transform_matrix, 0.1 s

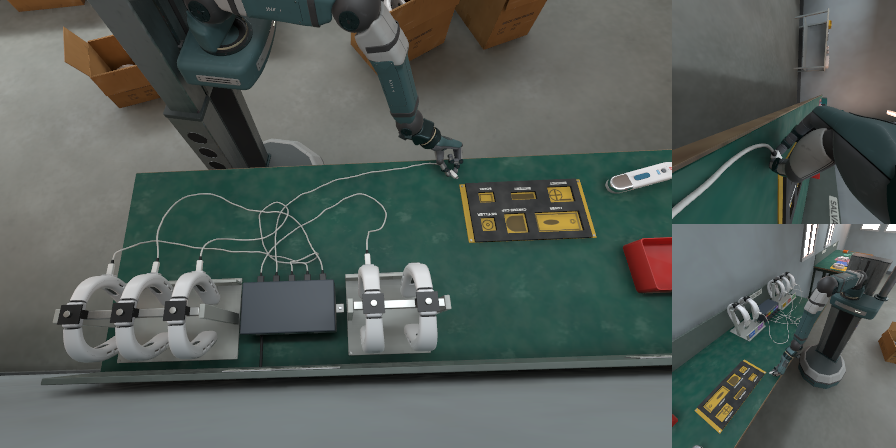R 721 -117 9, 37 -56 -74, 84 55 0, 2, tips 16 34 124, 16 59 125, 7 44 64. Base. Camera 472 -680 989, -8 32 -94, 99 16 -3
matrix: -0.406 0.836 0.370 0.721 0.619 0.549 -0.561 -0.117 -0.672 0.001 -0.741 0.009; gripper: 0.002; thumb: 0.016 0.034 0.124; index: 0.016 0.059 0.125; middle: 0.007 0.044 0.064
base: 0.000 0.000 0.000

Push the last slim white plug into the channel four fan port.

matrix: -0.396 0.872 0.288 0.721 0.703 0.489 -0.516 -0.119 -0.591 -0.002 -0.807 0.009; gripper: 0.000; thumb: 0.017 0.043 0.121; index: 0.017 0.049 0.122; middle: 0.007 0.045 0.062
